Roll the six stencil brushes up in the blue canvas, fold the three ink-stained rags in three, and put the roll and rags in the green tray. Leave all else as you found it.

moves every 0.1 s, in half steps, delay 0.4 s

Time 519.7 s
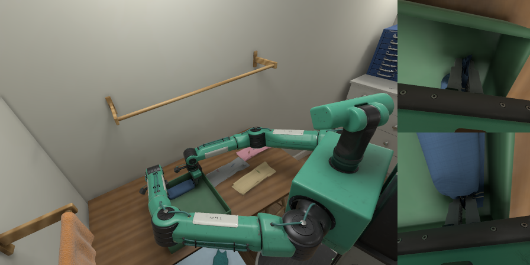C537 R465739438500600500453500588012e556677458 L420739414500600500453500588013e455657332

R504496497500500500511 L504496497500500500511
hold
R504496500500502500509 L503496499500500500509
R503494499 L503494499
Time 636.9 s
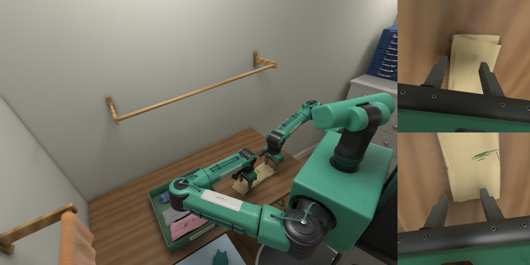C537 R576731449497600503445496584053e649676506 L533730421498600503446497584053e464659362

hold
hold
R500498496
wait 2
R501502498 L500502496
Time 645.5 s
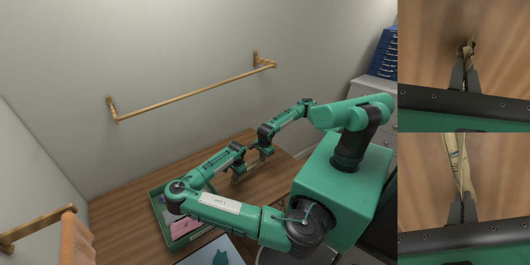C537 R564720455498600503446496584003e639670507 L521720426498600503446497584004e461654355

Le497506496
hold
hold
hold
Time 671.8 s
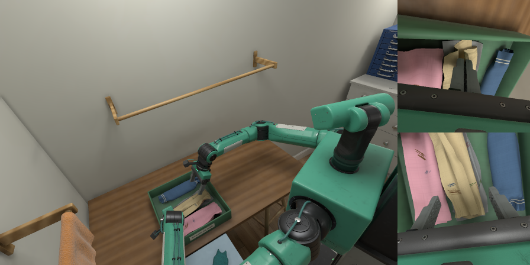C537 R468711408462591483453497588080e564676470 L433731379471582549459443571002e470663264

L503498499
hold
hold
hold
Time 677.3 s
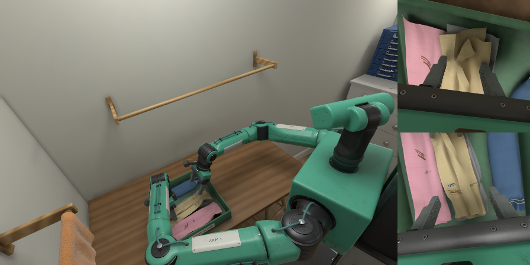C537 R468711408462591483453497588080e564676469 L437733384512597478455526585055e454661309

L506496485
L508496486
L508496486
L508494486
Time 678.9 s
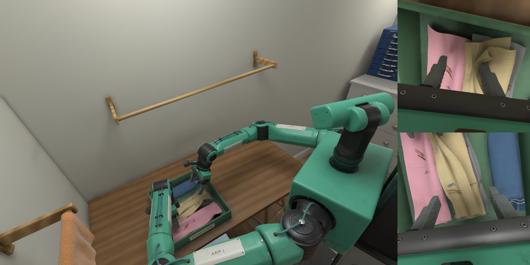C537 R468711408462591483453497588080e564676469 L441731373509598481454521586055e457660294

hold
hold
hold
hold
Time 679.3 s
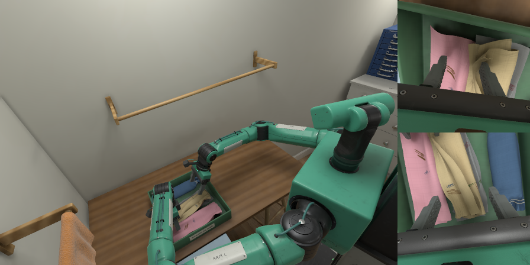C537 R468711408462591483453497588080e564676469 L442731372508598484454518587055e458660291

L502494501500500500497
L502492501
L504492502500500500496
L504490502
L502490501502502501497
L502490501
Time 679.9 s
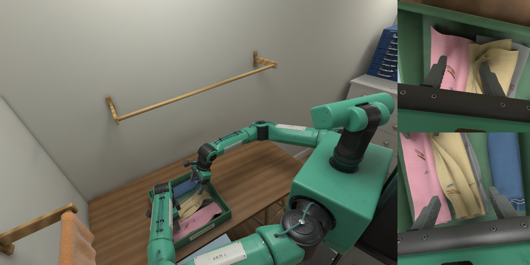C537 R468711408462591483453497588080e564676469 L442731372508598484454518587052e458660291

L501490503500500500497
L501490503
L501490503
L501492503
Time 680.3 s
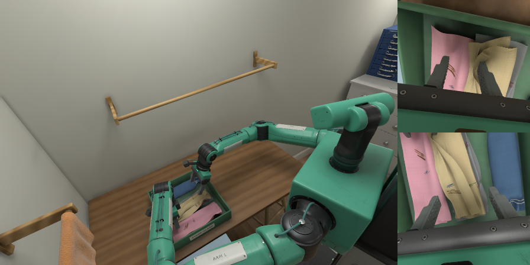C537 R468711408462591483453497588080e564676469 L442729372508599485454517587048e458659291

L502494501
hold
hold
hold
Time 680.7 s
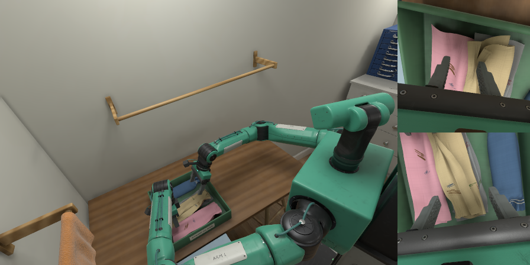C537 R468711408462591483453497588080e564676469 L441727373508599485454517587045e457659291

hold
L501496503
L500494504498504499496
L497492505498506499500
L494492506497508501500
L491492509497510501500
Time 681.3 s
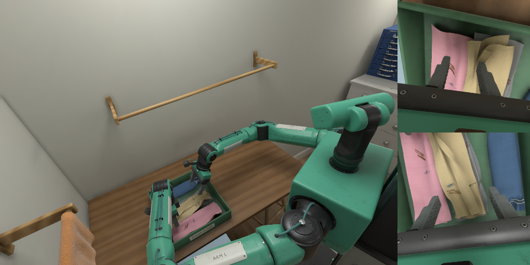C537 R468711408462591483453497588080e564676469 L441727373508599485454517587045e457659292

L489494512498512499496
L488496514498514499500e493494526
L486498513497516501500
L486498513499516502500
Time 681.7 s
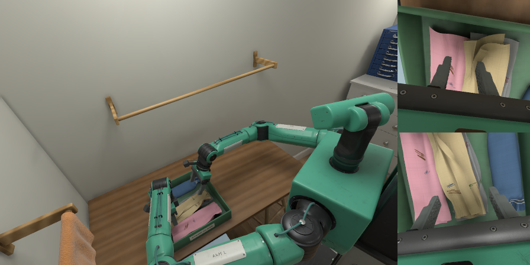C537 R468711408462591483453497588080e564676469 L440726374508598483459519589041e457659294

L487498511500514500500
L491500509500512500500
L493504508500510500497
L496508507500506500500
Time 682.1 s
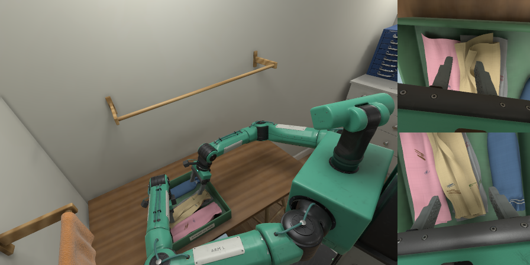C537 R468711408462591483453497588080e564676469 L436726377506598480469521593037e456658298

L498512504
L502514501499502502500
L503514499
L503512499500500500500
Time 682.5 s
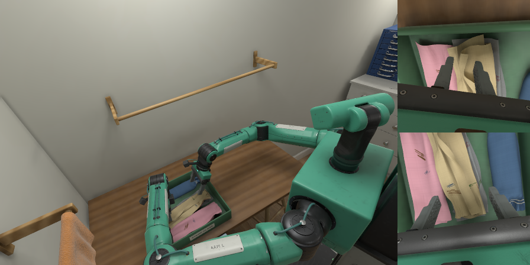C537 R468711408462591483453497588080e564676469 L434727379505598480477521595034e455658301

L503510499
L503508499
L502504501
hold
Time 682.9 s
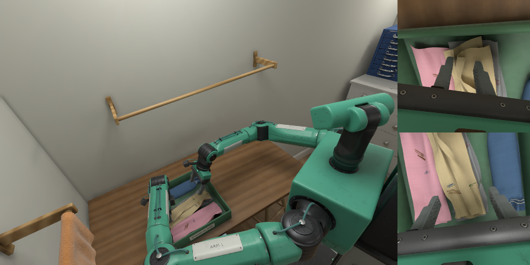C537 R468711408462591483453497588080e564676469 L433731379504598479478521595034e455660302

L504498500
hold
L503498499
hold
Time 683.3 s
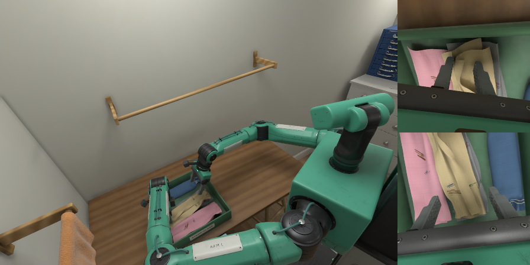C537 R468711408462591483453497588080e564676469 L433732379505598480478521595034e455660303

hold
L502496496500500500497
L503496495
L504496493500500500497
L504494493
L502494492
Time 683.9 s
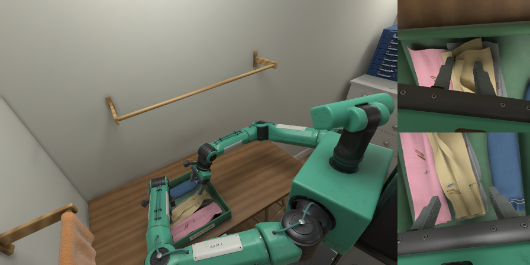C537 R468711408462591483453497588080e564676469 L433732379505598480478521595034e455660302

L503496490
L505496491500500500495
L504496493
L503496495
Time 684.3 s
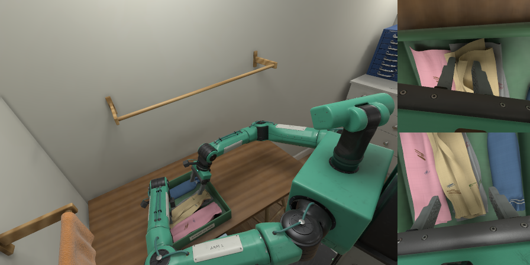C537 R468711408462591483453497588080e564676469 L434732378505598480478521595028e455660301

L503496495
hold
hold
hold
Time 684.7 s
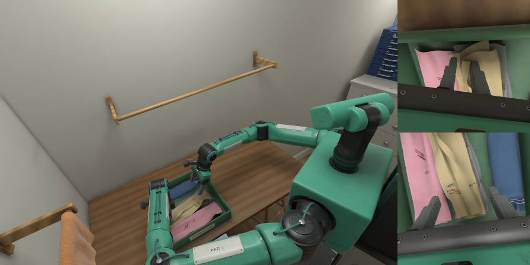C537 R468711408462591483453497588080e564676469 L434732376505598480478521595023e456660299

L503496499500500500497
L503496499502500501497
hold
L504498502
L503498504499500502494
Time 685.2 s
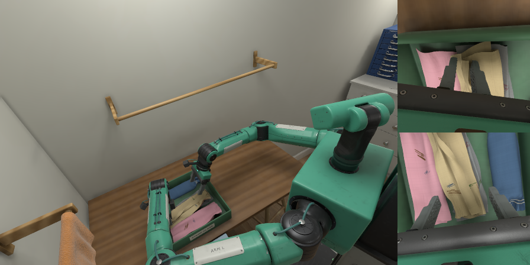C537 R468711408462591483453497588080e564676469 L434732376505598480478521595023e456660299

hold
L502496501500498500496
L502496501
L504498502500500500497
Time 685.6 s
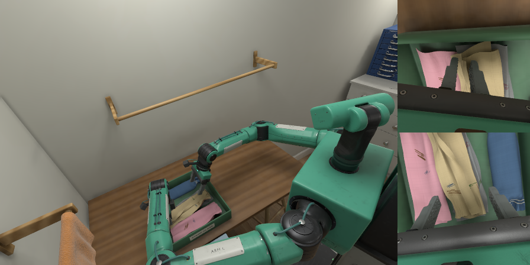C537 R468711408462591483453497588080e564676469 L434731376504598480478520596013e456660298

L503498504
hold
hold
L504496502500500500497
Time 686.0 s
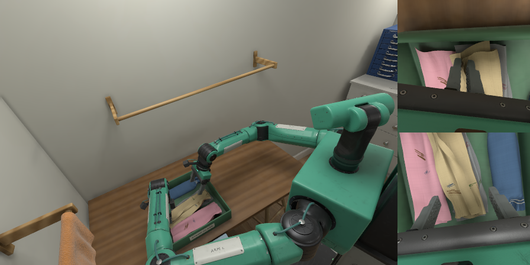C537 R468711408462591483453497588080e564676469 L434731376504598480478520595003e456660299

hold
hold
L502498501
hold
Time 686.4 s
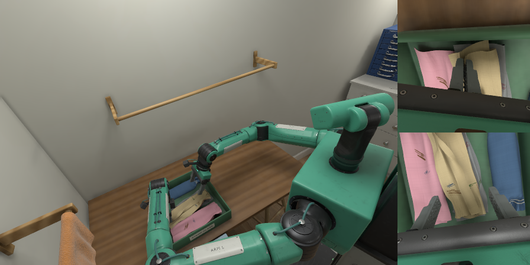C537 R468711408462591483453497588080e564676469 L434731377504598480478521595002e456660299

L502498501500500500504
hold
hold
hold
hold
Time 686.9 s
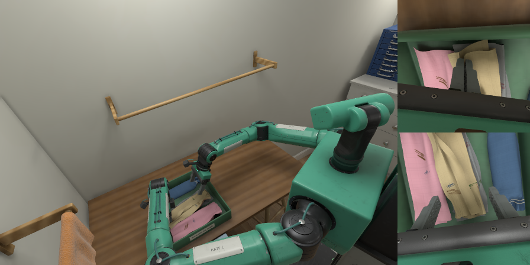C537 R468711408462591483453497588080e564676469 L434731377505598480478521595002e455660300

hold
R505500503502500496497 L503496499502500501500
R507502504503500495500 L502494501504498502500
R509506505505500491495 L502490501505494503500
R511510508506500485490 L502488501508494502500
R515510510508500481500 L502488501508492502500
R515512510510500482495 L502490501510492503500
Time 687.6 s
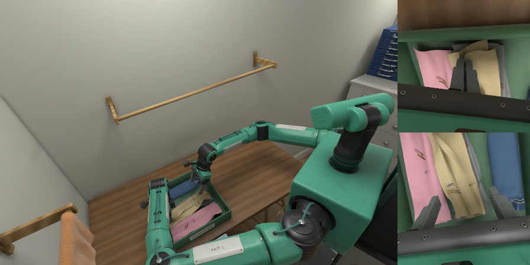C537 R468711408464592484453497588077e564675469 L434731377504598481478520595002e456660299

R514512512508500481500 L503488504510492503500e502492488
R516510513508500481494 L503488504510492503500
R517510511508500481500 L501488503510492503500
R515512510508500481495 L501488503510492503500
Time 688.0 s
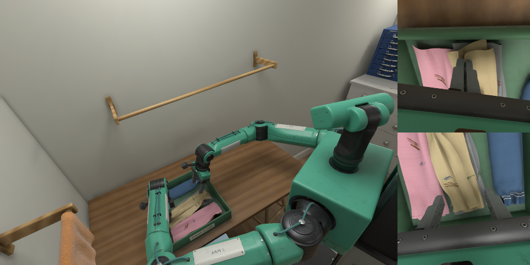C537 R470713410473596488453498588067e562674467 L434729377504599486473515595002e456660297

R513510509510500482500 L502488501509492505500
R513508509508500486500e486486483 L502488501507492504500
R511506508506502489500 L502490501506496501500
R508502507504500493500 L502494501504498500500
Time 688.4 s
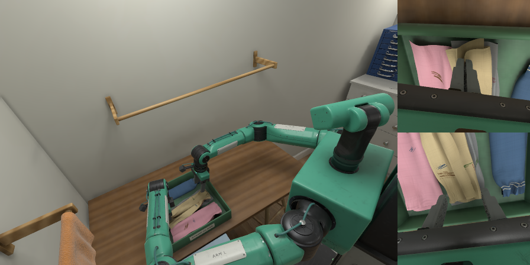C537 R473717413489599495453499588051e559671463 L433727378502600494466506594002e457659292

R505500503502500496500 L502496501502498501500
hold
hold
hold
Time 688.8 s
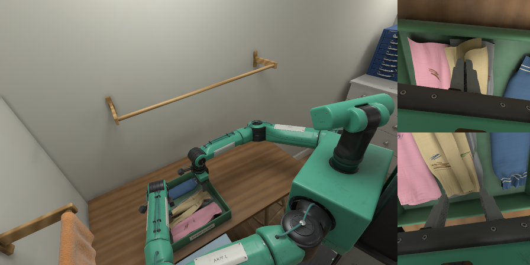C537 R475719415499600500453500588051e557669461 L433725378500600500462500592002e458659289

R503500499498498499500
R501504498495496497500
R501510498491492495500
R502514496489490494500
R502514496488490493500
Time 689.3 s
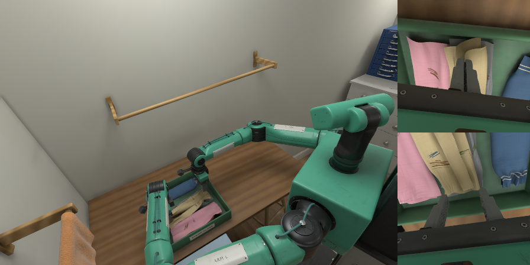C537 R476719415500600500453500588051e557669461 L433725378500600500461500592002e458659289

R501514498489490492503
R502516496489488492500
R502516496488488493503
R502514496488488493500
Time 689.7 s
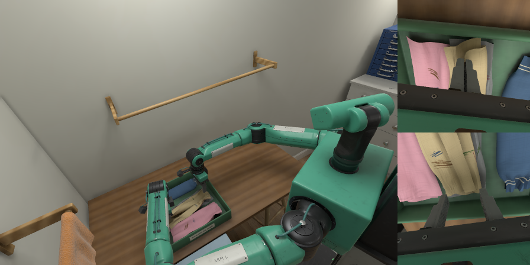C537 R475722414505600493448508585051e556672459 L433725378500600500461500592002e458659289

R504512497488490493500
R504510497491492495500
R503506499495494497500
hold
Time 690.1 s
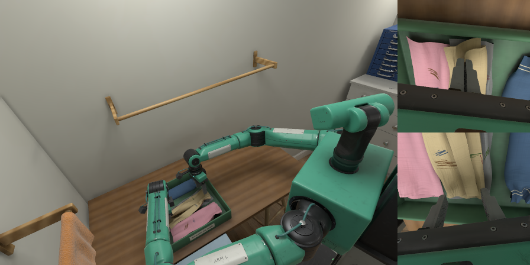C537 R475726414512598485441519579055e555675456 L433725378500600500461500592002e458659289

hold
hold
R498494499501502503500
R496492495503502506497 L502496501502498501500
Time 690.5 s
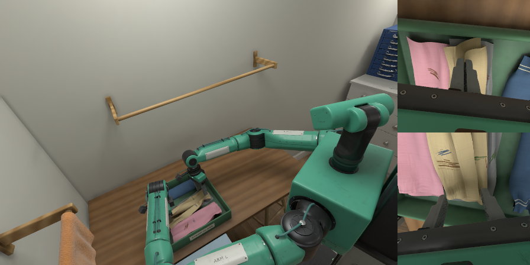C537 R475728413517596480438526574055e555677455 L433725378500600500461500592002e458659289

R490486492506500510500 L502494501504496502500
R485482490506502515496 L504492502505496503500
R481482485505502516500 L503492504507496504500
R480486487503502515500 L501492503507496504500
R477490483501502514500 L501492503505496503500
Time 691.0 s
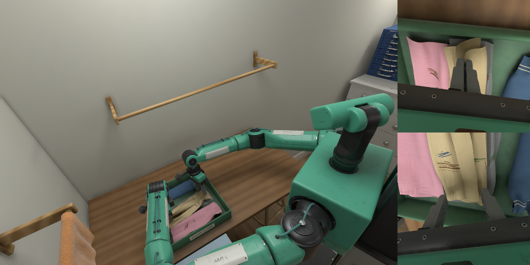C537 R474727413514597480438524575054e555676455 L433725379500600500461500592002e458659289

R476494482501502514500 L501492503505496503500
R475496479501500514500 L501492503505496503500
R475496479500500513500e492494485 L501492503507496504500
R475496479499500515500 L501492503507496504500
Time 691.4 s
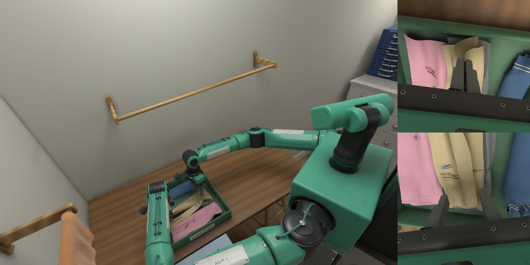C537 R469724410502599484437513576050e554674454 L433724379497600505458494590002e459659287

R474496481499500515500 L503494504506496501500
R476496482500502513500 L503494504
R477496483498502512500 L502494501502498501500
R484496487499500511500 L502496501
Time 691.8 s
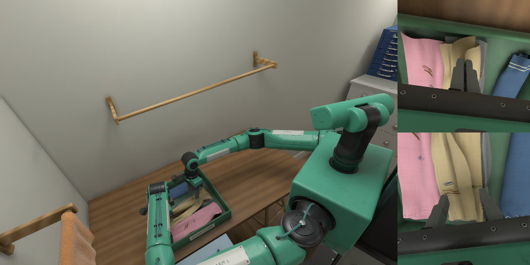C537 R463723405492598485436507577050e552674452 L432723380494599510455489589002e460658285

R491496491
hold
R501498498499500502500
hold
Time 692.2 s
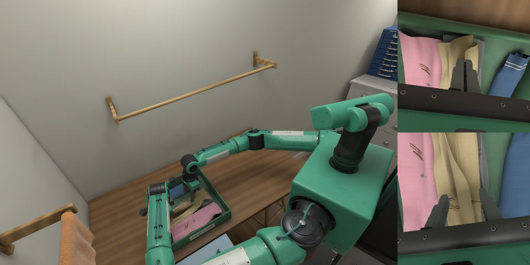C537 R457723401482597484436501577050e552674449 L432722380494599512453486587002e460658284

hold
R501498498
R498500495499498502497
R495500493
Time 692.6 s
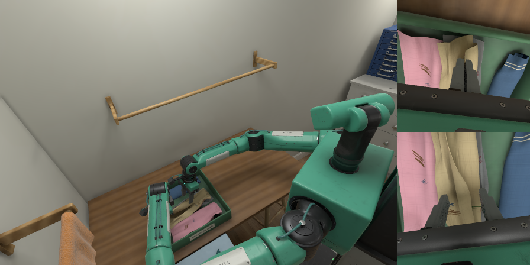C537 R456723400480597484436500577050e551674449 L432722380494599512453486587002e460659284

R491502491498496504500
R489502487495494504500
R490504485496496503497
R491506488498496504500
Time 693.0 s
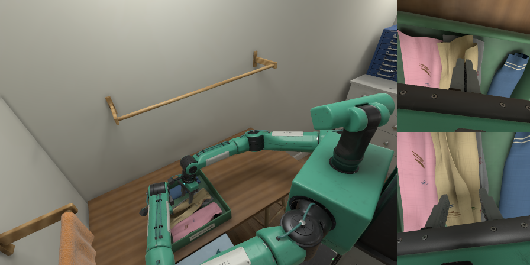C537 R455723400480596483435500576047e551675448 L432722380494599512453486587002e460659284

R491508491
R495510493
R498512495
R499516497499500502500
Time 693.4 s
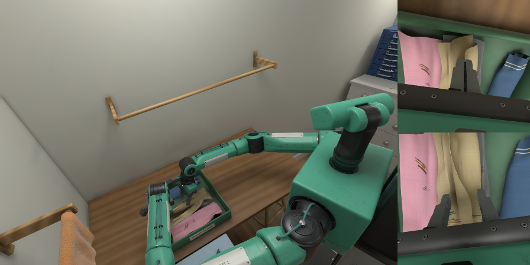C537 R452725397478596480433500574044e550676444 L432722380494599512453486587002e460658284

R496516498
R496514498
R499512497
R501508498
